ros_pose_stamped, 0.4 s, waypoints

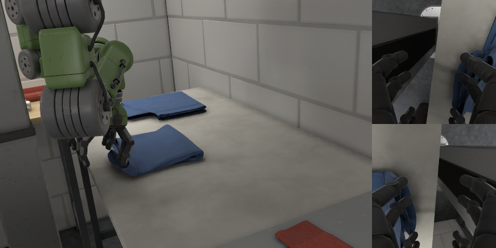R 82 -78 68, -26 0 -97, -97 -1 26, 79, tips 18 -47 146, 18 48 147, -18 48 147, -18 -47 146. L 80 57 68, -26 0 -97, 97 2 -26, 79, tips 18 47 146, 18 -48 147, -18 -47 146, -18 48 147. Base. Camera -105 -977 452, 41 85 -33, 88 -46 -9
right_pose: {position: {x: 0.0822, y: -0.0780, z: 0.0678}, orientation: {x: 0.705, y: -0.697, z: -0.092, w: 0.093}}
right_gripper: {position: 0.0790}
right_thumb: {thumb_x: 0.0183, thumb_y: -0.0475, thumb_z: 0.1463}
right_index: {index_x: 0.0184, index_y: 0.0475, index_z: 0.1465}
right_middle: {middle_x: -0.0184, middle_y: 0.0478, middle_z: 0.1466}
right_ring: {ring_x: -0.0184, ring_y: -0.0469, ring_z: 0.1464}
left_pose: {position: {x: 0.0799, y: 0.0568, z: 0.0681}, orientation: {x: -0.696, y: -0.706, z: 0.092, w: 0.094}}
left_gripper: {position: 0.0795}
left_thumb: {thumb_x: 0.0181, thumb_y: 0.0475, thumb_z: 0.1465}
left_index: {index_x: 0.0184, index_y: -0.0480, index_z: 0.1468}
left_middle: {middle_x: -0.0184, middle_y: -0.0466, middle_z: 0.1462}
left_ring: {ring_x: -0.0184, ring_y: 0.0480, ring_z: 0.1467}
base: {forward: 0.0000, left: 0.0000, turn_left: 0.000}

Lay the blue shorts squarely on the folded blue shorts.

right_pose: {position: {x: 0.0898, y: -0.0775, z: 0.0858}, orientation: {x: 0.706, y: -0.698, z: -0.086, w: 0.087}}
right_gripper: {position: 0.0563}
right_thumb: {thumb_x: 0.0183, thumb_y: -0.0357, thumb_z: 0.1463}
right_index: {index_x: 0.0184, index_y: 0.0354, index_z: 0.1466}
right_middle: {middle_x: -0.0184, middle_y: 0.0348, middle_z: 0.1466}
right_ring: {ring_x: -0.0184, ring_y: -0.0351, ring_z: 0.1464}
left_pose: {position: {x: 0.0891, y: 0.0672, z: 0.0862}, orientation: {x: -0.697, y: -0.706, z: 0.087, w: 0.088}}
left_gripper: {position: 0.0568}
left_thumb: {thumb_x: 0.0181, thumb_y: 0.0357, thumb_z: 0.1465}
left_index: {index_x: 0.0184, index_y: -0.0357, index_z: 0.1469}
left_middle: {middle_x: -0.0184, middle_y: -0.0352, middle_z: 0.1462}
left_ring: {ring_x: -0.0184, ring_y: 0.0350, ring_z: 0.1468}
base: {forward: 0.0001, left: -0.0001, turn_left: 0.000}
